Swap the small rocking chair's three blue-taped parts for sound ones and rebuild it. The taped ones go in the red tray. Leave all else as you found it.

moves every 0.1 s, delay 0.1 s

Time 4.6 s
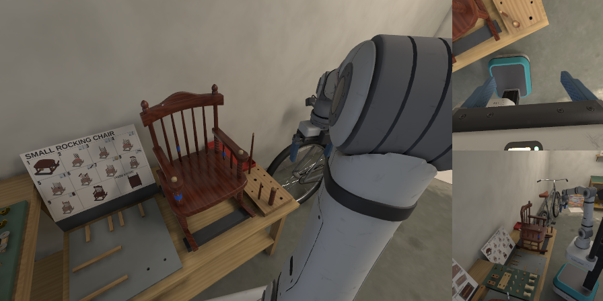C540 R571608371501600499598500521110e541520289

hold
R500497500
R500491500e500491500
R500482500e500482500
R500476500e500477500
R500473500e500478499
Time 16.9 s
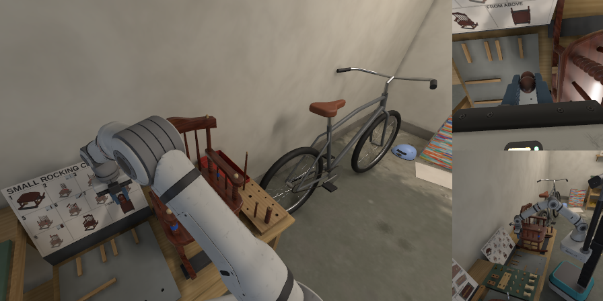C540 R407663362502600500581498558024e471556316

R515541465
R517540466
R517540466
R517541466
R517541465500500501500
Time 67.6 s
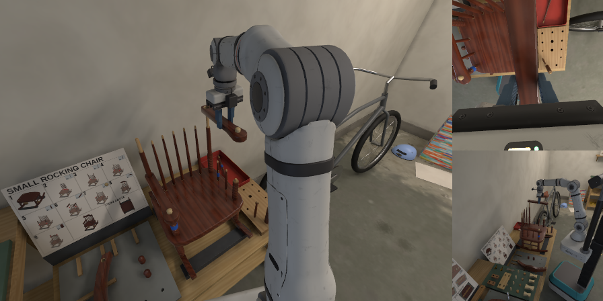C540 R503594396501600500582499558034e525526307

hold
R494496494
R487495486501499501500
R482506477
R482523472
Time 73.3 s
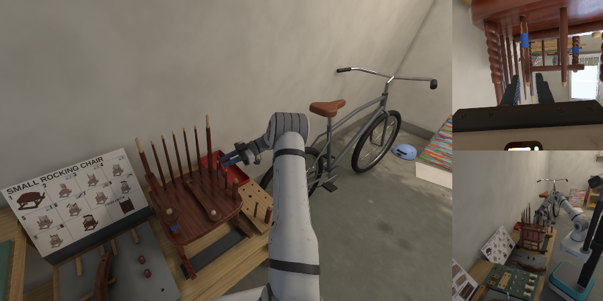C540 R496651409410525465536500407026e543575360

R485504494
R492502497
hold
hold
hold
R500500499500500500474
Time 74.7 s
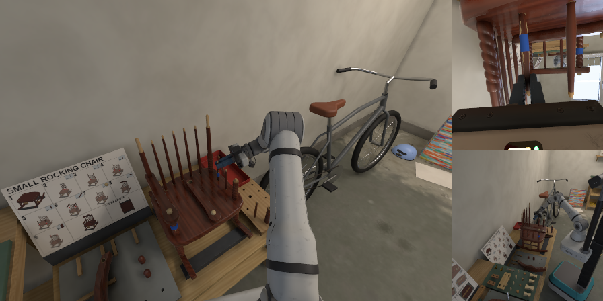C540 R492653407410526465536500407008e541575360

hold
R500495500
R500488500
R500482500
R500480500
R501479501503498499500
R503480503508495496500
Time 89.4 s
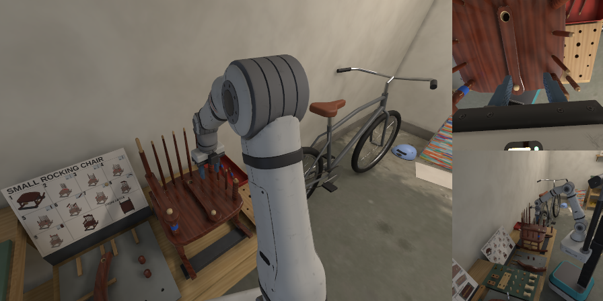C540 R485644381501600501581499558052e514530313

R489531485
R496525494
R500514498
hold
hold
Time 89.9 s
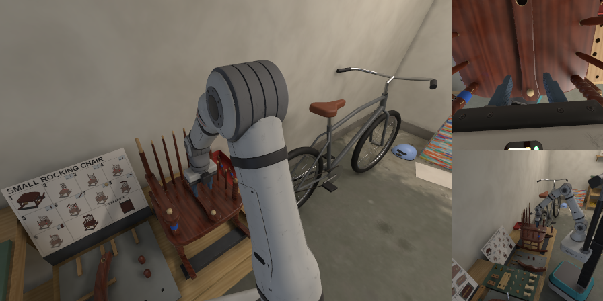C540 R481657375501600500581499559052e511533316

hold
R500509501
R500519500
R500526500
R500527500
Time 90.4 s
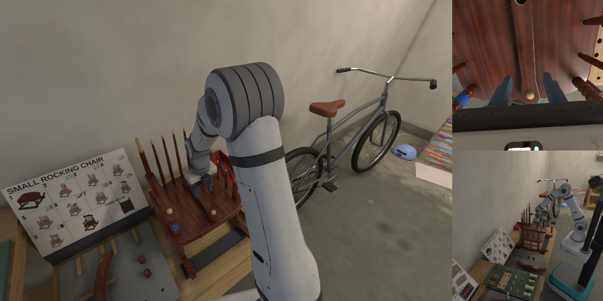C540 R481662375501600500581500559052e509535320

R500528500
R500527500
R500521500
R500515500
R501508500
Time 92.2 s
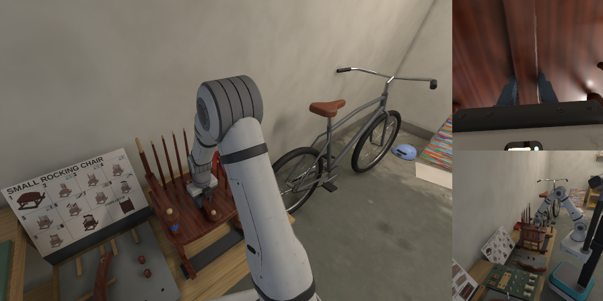C540 R481676375501600500581500559034e505542328

R500479500
R501466501
R503459502
R506452504
R509448504
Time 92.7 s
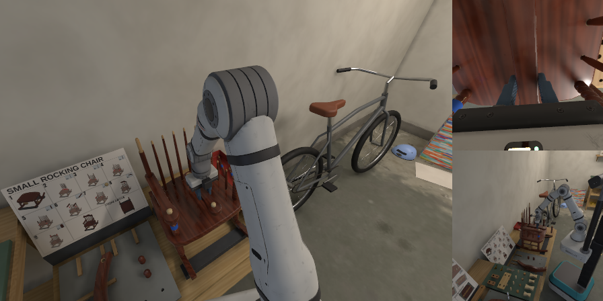C540 R483659376501600500581500559034e511534318

R510446505
R510446505
R511447505
R511447505
R512447506
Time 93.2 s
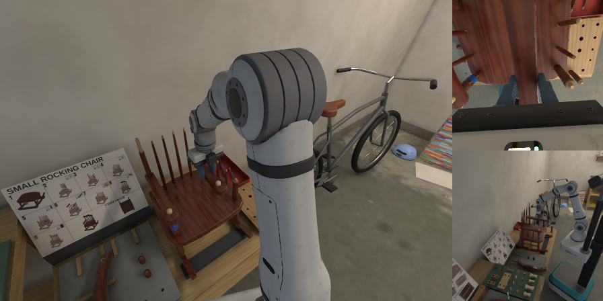C540 R488631379501600500581500558034e520526305

R512448507
R512448509
R513449511
R514450516
R515453520
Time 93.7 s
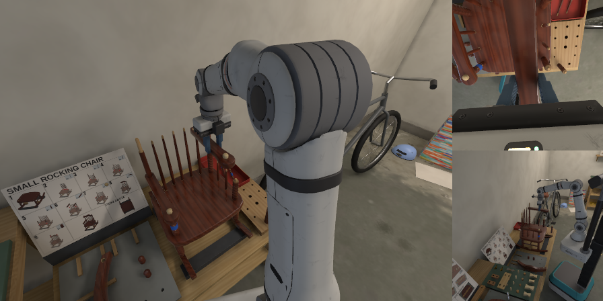C540 R495604384501600500581500558034e524523299

R517457526
R518464528
R516484524
R511504516
R506512508
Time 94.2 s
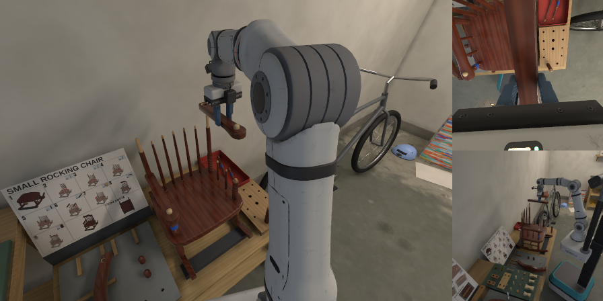C540 R503592395501600499581500558034e525525306

R502509502
R500506499
R499505499
R500503500
hold
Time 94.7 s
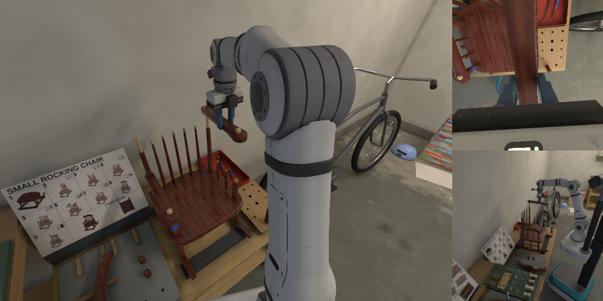C540 R503595396501600500581499558034e525526307

hold
hold
R500508500
R499518501
R499527501
R500530500
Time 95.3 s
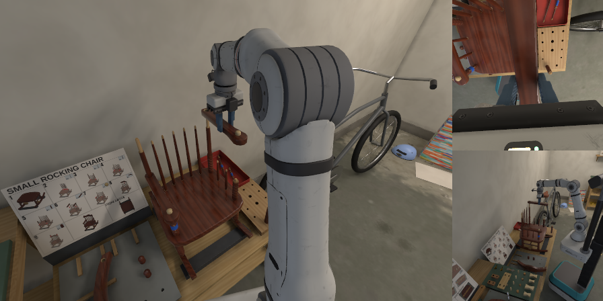C540 R503600396501600500581500558034e525526308

R501526499
R501520499
R500515500
R500512500
R500507500
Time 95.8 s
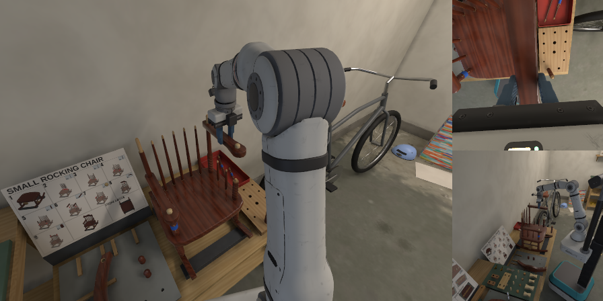C540 R503612396501600500581500558034e524527311

hold
hold
hold
R500509499
R500521499
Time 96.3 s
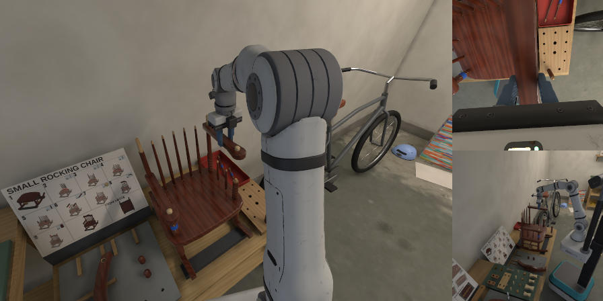C540 R503614397501600500581499558034e524527311

R500533500
R500537500
R500540500
R500539499
R500538499
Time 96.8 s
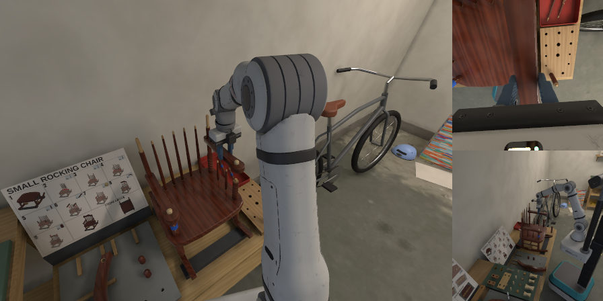C540 R503634396501600499581500558034e523531318

R500533500501501500500
R500524500
R500516500500500500500
R501511499
R501510499
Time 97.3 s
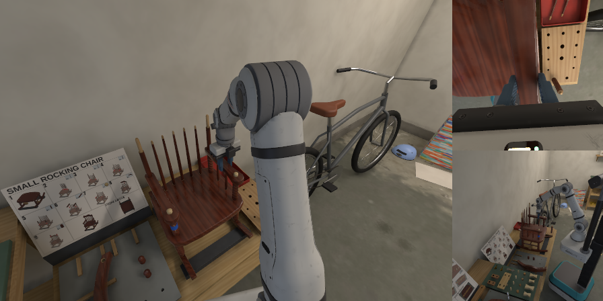C540 R503646396501600500581499558034e521534323

R500506500
hold
hold
hold
R500502499500500500515
hold
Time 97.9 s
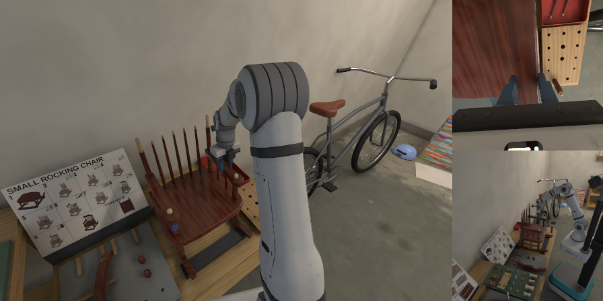C540 R503647397501600500581499558034e521535324

hold
hold
R500497500
R500488500
R499477500500500500503
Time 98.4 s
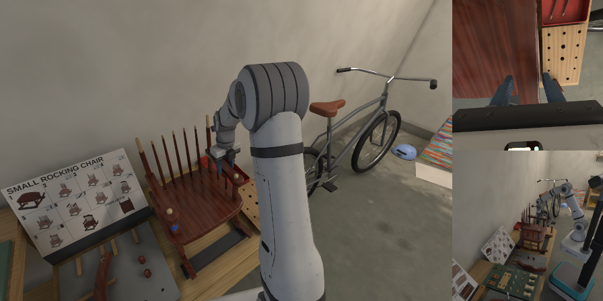C540 R503646396501600500581499558049e521534323

R496467497
R490463493
R476472484
R462483475
R454492469
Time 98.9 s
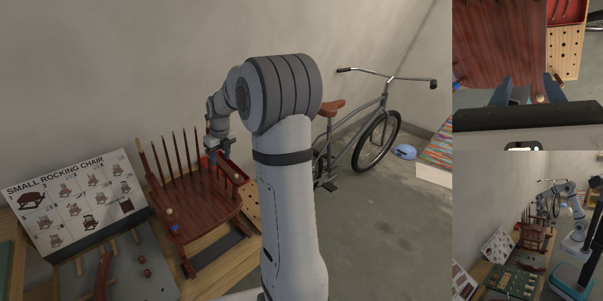C540 R494632390501600500581499558052e520529313

R453496467
R454498468
R454499468
R454500468
R454502467
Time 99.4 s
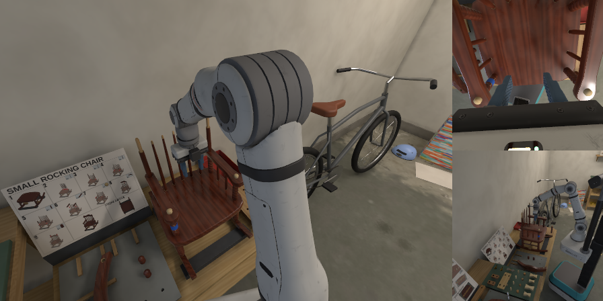C540 R470631373501600500582499558052e513527305

R454503467
R455506468
R462516473
R472526479
R485529489
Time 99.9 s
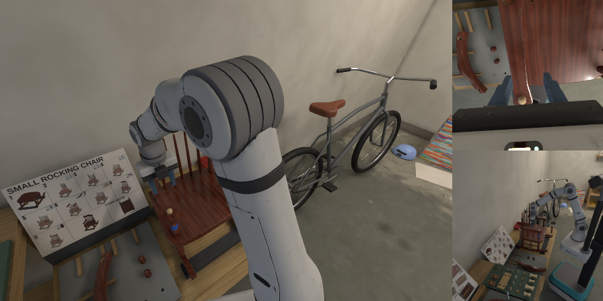C540 R449637359501600501581498558052e503529302

R495527496
R500522500
R501516500
R500508500
hold
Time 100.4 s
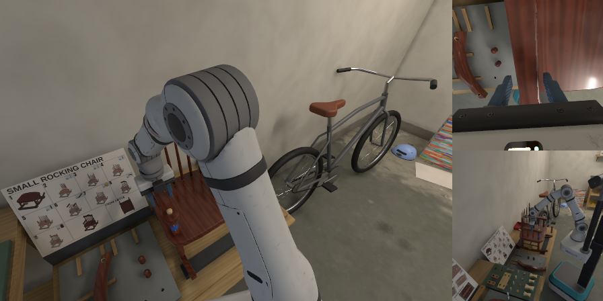C540 R448647357501600500581499558052e499532306

R500500500
hold
R501500500500500500460
R500500500500500500460
R500499500500500500460
hold
R500500500500500500460
R500500500500500500466
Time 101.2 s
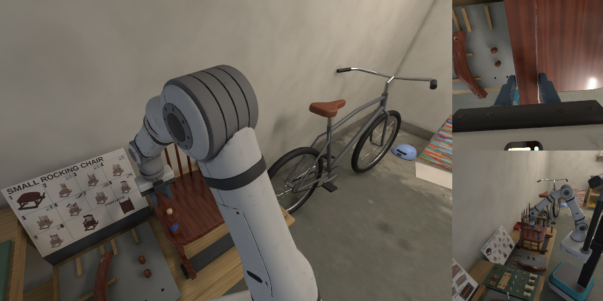C540 R448647357501600500581499558035e499532306

hold
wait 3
R500499500
R500494500
R500487500
R500478500
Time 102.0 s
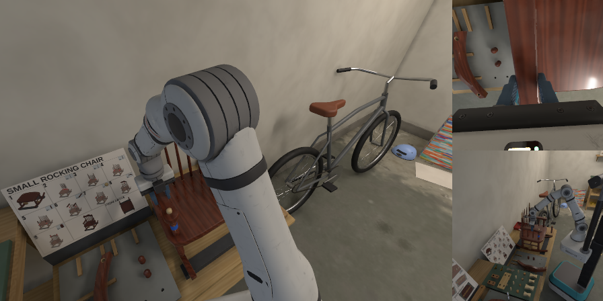C540 R448645357501600500581499558034e500531305

R500471500
R500463500
R500457500
R500453500
R500453500
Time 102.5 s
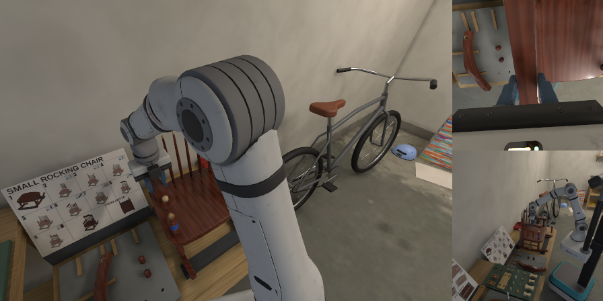C540 R448625358501600500582499558034e506526298

R500454500
R500454500
R500454500
R500456500500499500500
R500463500
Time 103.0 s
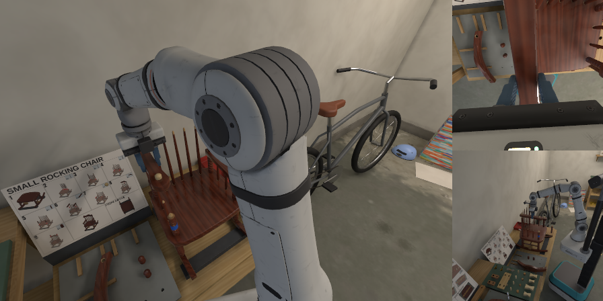C540 R448602358501600500581499558034e512523293

R500472500
R500485500
hold
hold
hold
R508496504
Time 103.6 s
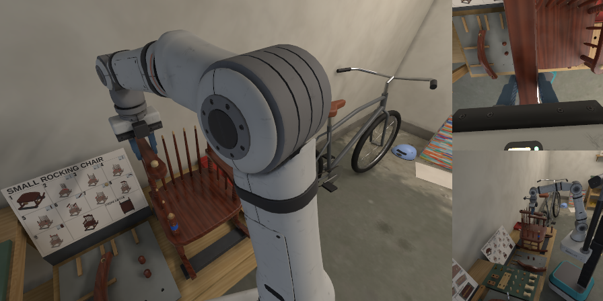C540 R448594357501600500581499558034e512523292

R518496508501500501500
R528507510
R533523509500501500500
R531537508
R527544507
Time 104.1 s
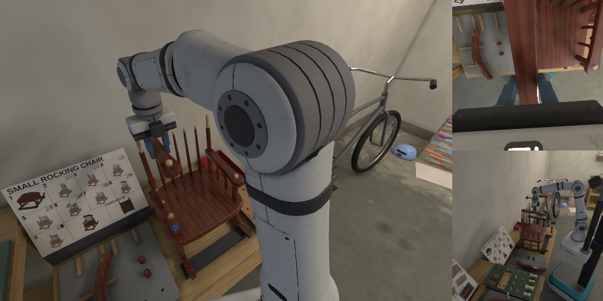C540 R460600362500600500582500558034e517522291

R522548506
R518549506
R514550507
R512551508
R510551508
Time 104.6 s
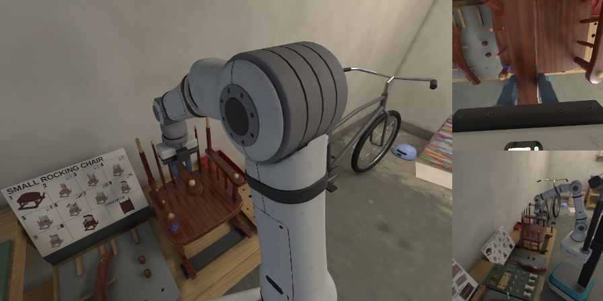C540 R470626365500600500581500558034e515524299

R508552508
R507551508
R508551508
R508551507
R507550505
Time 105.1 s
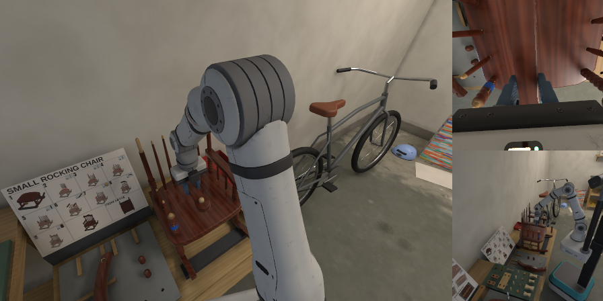C540 R474653370500600500581500558034e508532314

R504545503
R502537501
R501526500
R501517500
R501511500
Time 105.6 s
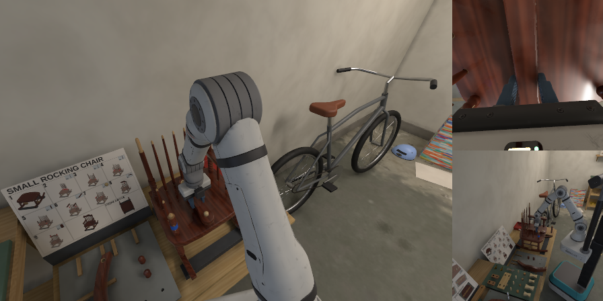C540 R475673371500600500581500558034e503540324

R500509500500500500518
R500506500
hold
hold
hold
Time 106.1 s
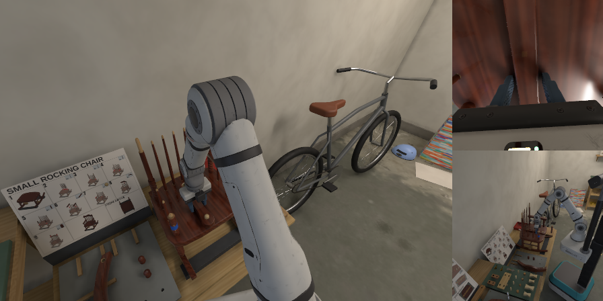C540 R475676371500600500581500558052e502541326

hold
R500489499
R500477499499500500490
R499466498497503500500
R499464497494507500500
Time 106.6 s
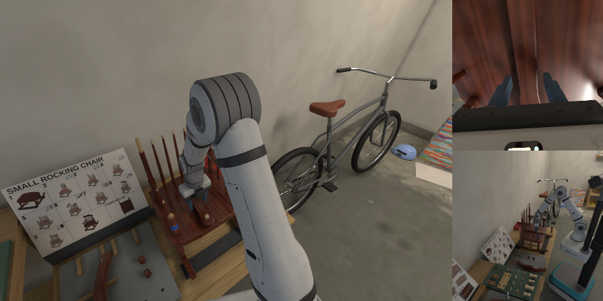C540 R475668371500600498582501557045e505537321

R498471494489513500500
R497481489484518501500
R495488487482520501500
R494489487481520501500
R494490486481521502500
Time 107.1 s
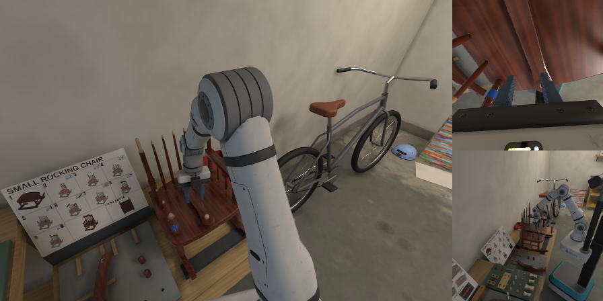C540 R473657365495596473595512528042e507537322

R494490485481521502500
R494490485481521502500
R493491486480520502500
R493491488480520502500
R492490488480520502500
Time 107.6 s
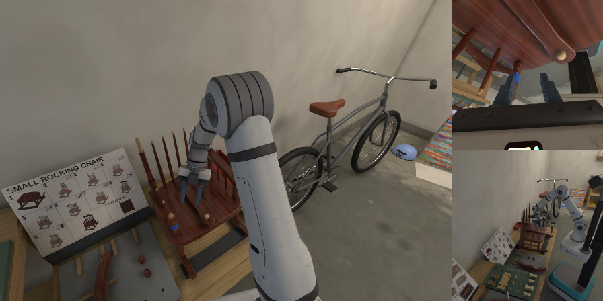C540 R470652358478582447597518486042e510540328

R492490487480520501500
R491491486480519501500
R491492487480519502500
R490494487481519502500
R487499484482517501500
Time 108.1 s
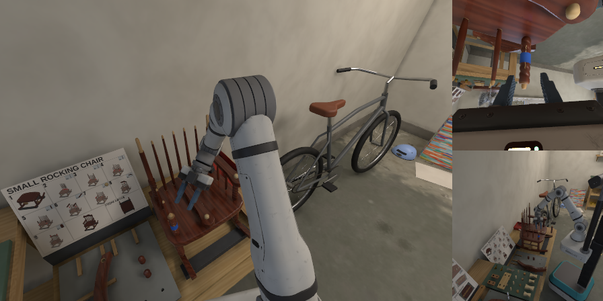C540 R465648351455559434585507449042e512543333

R483505480485514501500
R483510480491508500500
R486511483497503500500
R489509486
R491507489
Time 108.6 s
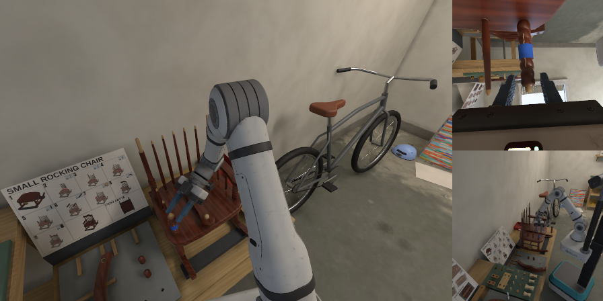C540 R458652342446550432578500437042e509546334

R495504494
hold
hold
hold
R500500500500500500460
R500500500500500500460
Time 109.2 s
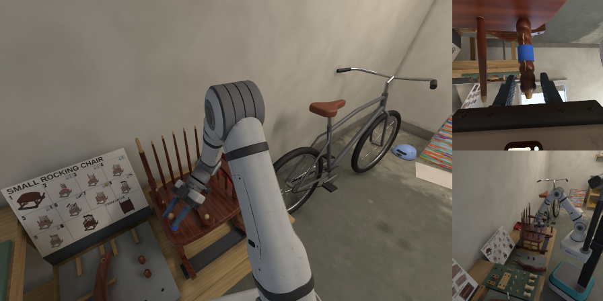C540 R456653341446550432578500437040e508546334

R500500500500500500461
hold
hold
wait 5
R500495500
R500488500
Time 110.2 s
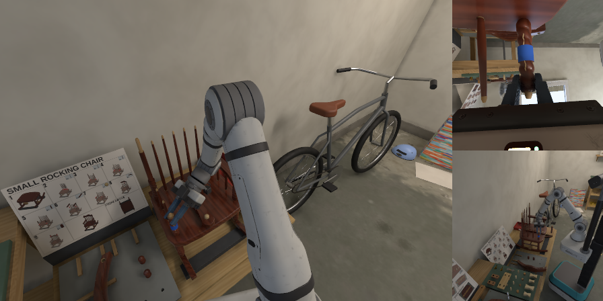C540 R456653341446550432578500437024e508546334

R500481499
R500477499
R501473503504499501500
R502468509512498502500
R503467514520497503500
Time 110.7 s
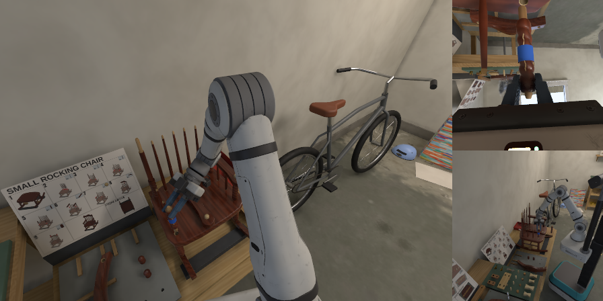C540 R457640342446554435579505438024e512538325

R504471518525497503500
R505476521527497503500
R505478522528497502500
R505479522529497500500
R504480523529497499500
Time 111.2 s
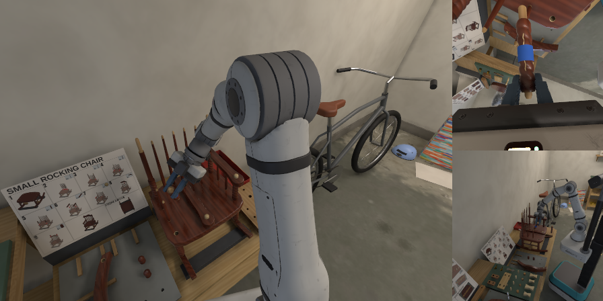C540 R459628353446576464581536453024e519526306

R504481524529498499500
R504480526529498498500
R503478527529499498500
R502477528529499497500
R502475531529498497500
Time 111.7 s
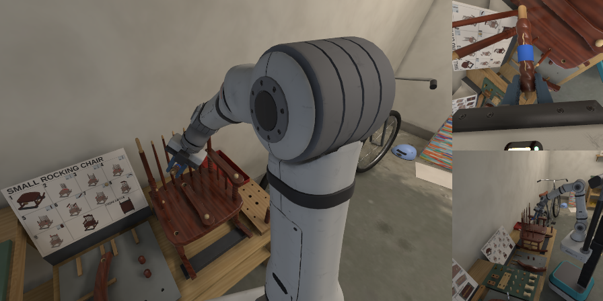C540 R460617366448586505583551480024e525521290

R502472534528497498500
R503471539528496497500
R504471545527494496500
R506475550524490495500
R507481554519488494500
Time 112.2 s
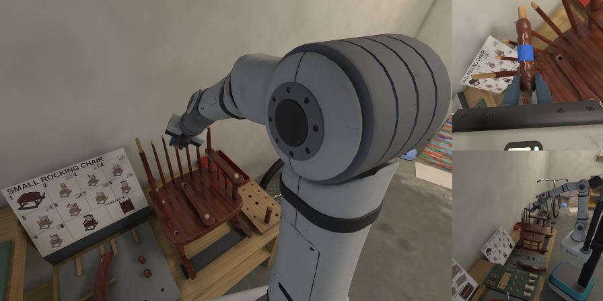C540 R462603388450577540586549514024e526520288

R507489557514486493500
R506495557510485493500
R505502556506483494500
R504508555504483496500
R504514553501482497500
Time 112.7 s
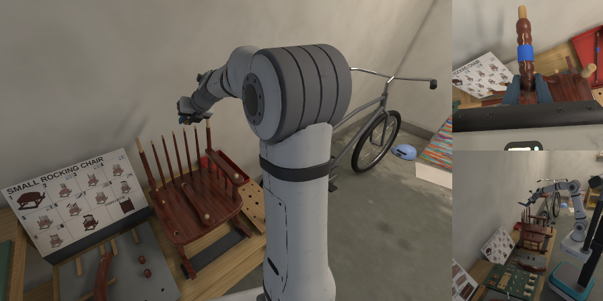C540 R464601417447576537582535546024e522528311

R504520550499482497500
R505527547498482497500
R506533542497482497500
R509539536496483497500
R512544531495485498500
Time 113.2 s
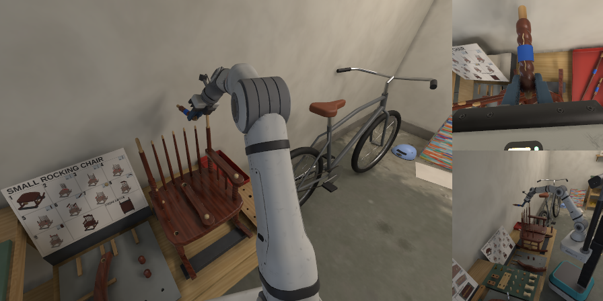C540 R468616440443581515565534568024e520550342

R513548525495488498500
R514550521496490498500
R513552517498491497500
R513553515499493498500
R512554513500496498500
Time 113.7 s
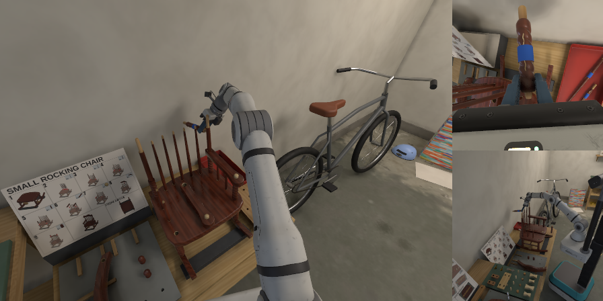C540 R474642451445584499553536577024e521578361

R511555512502498498500
R509555512504500498500
R508555513506502498500
R509555513508504498500
R511555512510506497500
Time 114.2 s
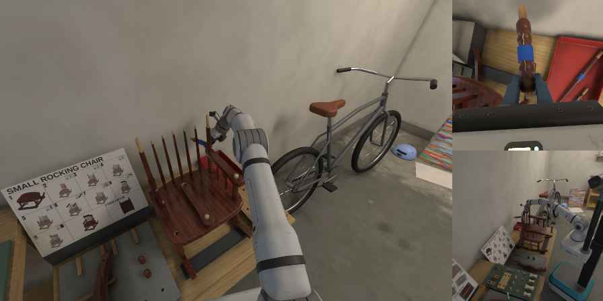C540 R479671457448585505554529579024e522594366

R514555510512507495500
R517555508512508493500
R519553504512509492500
R521551501512509491500
R518543498509508493500
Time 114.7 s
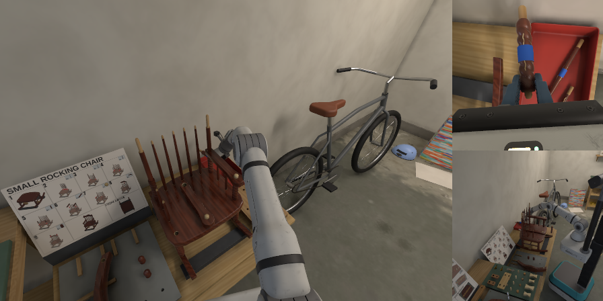C540 R487700461459587529566506575024e522598367

R511534498504504496500
R504521499502502498500
R501509500
hold
hold
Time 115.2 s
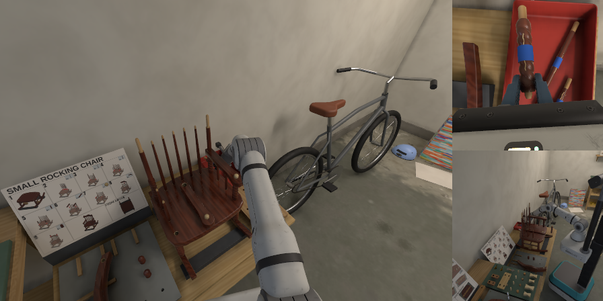C540 R490710461464587535570500572024e522602368

hold
R496504506
R493509512
R493518511
R496522506
R498523502
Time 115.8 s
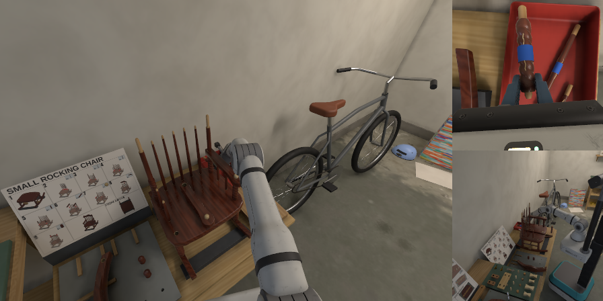C540 R488715464464587534570500572024e520612369

R499520501
R500515500
R500510500500500500515
R500505500
hold
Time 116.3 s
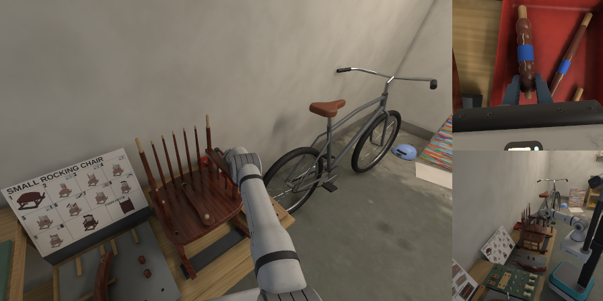C540 R488723465464587534570500572031e520620369

hold
hold
hold
R500489500
R500478500500500500504
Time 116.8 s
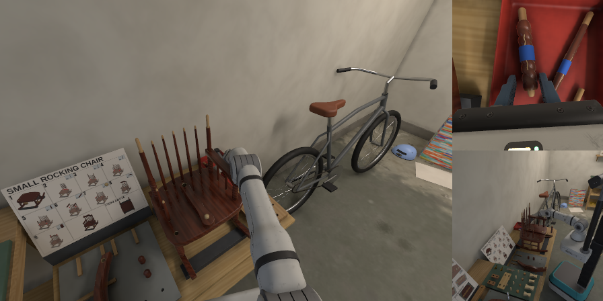C540 R488724465464587534570500572039e520619369

R500467500
R502464498
R511462491497500499500
R521464481494501497500
R530471471492502495500
